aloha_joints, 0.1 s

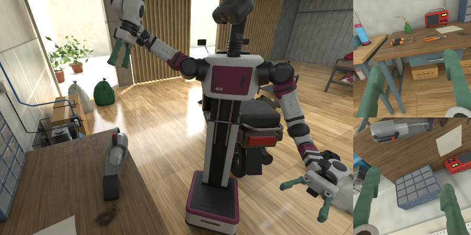R joints 32 119 92 -78 102 91, 337 -446 502, 33 -29 -90, 95 11 30, 100. L joints 9 27 67 -58 52 -97, 529 244 155, 72 -69 -7, -69 -72 9, 100. Torso joints 797. Camera 952 -35 639, -84 -24 -48, -27 96 -1
[0.163, 0.472, 1.167, -1.018, 0.905, -1.689, 1.00, 0.555, 2.078, 1.614, -1.365, 1.786, 1.593, 1.00, 0.797]

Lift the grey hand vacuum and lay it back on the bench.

[0.164, 0.467, 1.154, -1.014, 0.909, -1.703, 1.00, 0.591, 2.040, 1.628, -1.398, 1.821, 1.608, 1.00, 0.809]
